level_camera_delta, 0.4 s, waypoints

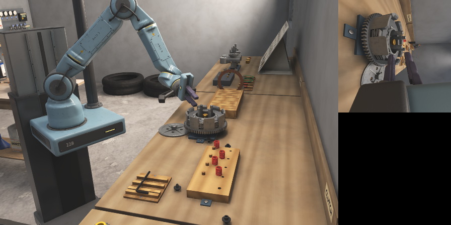R 72 370 1076, 43 30 -85, 15 -95 -27, 20. Base. Camera 460, -2 35 94, 100 5 0

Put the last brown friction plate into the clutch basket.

R499489503544500522500
